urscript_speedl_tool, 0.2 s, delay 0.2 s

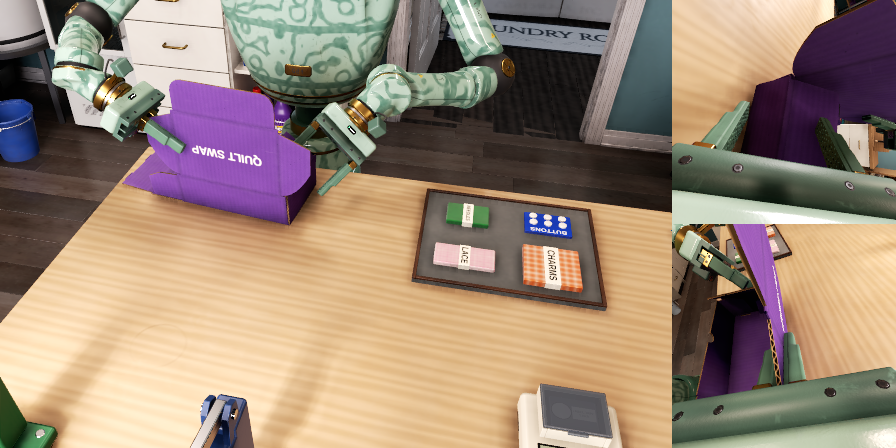R -266 575 930, 81 51 -30, -34 -2 -94, 2. L -48 630 927, -70 53 -47, -69 -68 25, 78. Base. Camera 1588, 0 63 78, 100 -1 0

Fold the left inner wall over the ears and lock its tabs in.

speedl(in_tool([-0.002, 0.001, -0.001, 0.00, 0.00, 0.00]), a=5) # right
rq_move(255) # right
speedl(in_tool([-0.043, 0.019, 0.012, 0.18, 0.33, 0.23]), a=5) # left
rq_move(92) # left
set_base([0.000, 0.000, 0.00])
